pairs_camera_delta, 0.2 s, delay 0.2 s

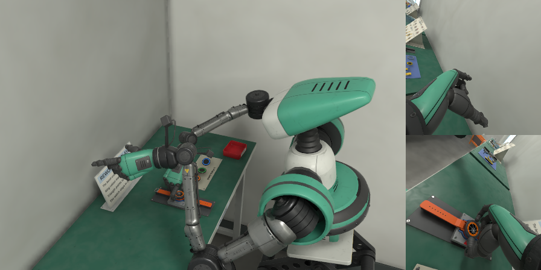R -92 231 1516, -3 83 55, -42 49 -76, 28, tips 16 18 107, 16 76 108, 6 45 63, -10 43 56, -22 42 51. L -258 59 1125, -74 -10 67, 65 -39 66, 72, tips 15 12 123, 15 -106 124, 6 -44 75, -10 -40 66, -22 -40 60. Base. Camera 1048, 1 -84 -54

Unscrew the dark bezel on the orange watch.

R: position x=+1 y=-1 z=+0 rotation rx=-0.9 ry=+27.0 rz=+17.8 grip=+4 thumb thumb_x=+0 thumb_y=-2 thumb_z=+1 index index_x=+0 index_y=+4 index_z=+1 middle middle_x=+0 middle_y=-1 middle_z=+5 ring ring_x=+0 ring_y=-2 ring_z=+4 little little_x=+0 little_y=-1 little_z=+3 | L: position x=+0 y=+0 z=+0 grip=-1 thumb thumb_x=+0 thumb_y=+0 thumb_z=+0 index index_x=+0 index_y=+0 index_z=+0 middle middle_x=+0 middle_y=+0 middle_z=+0 ring ring_x=+0 ring_y=+0 ring_z=+1 little little_x=+0 little_y=+0 little_z=+0 | base forward=+0 left=+0 turn_left=+0.0
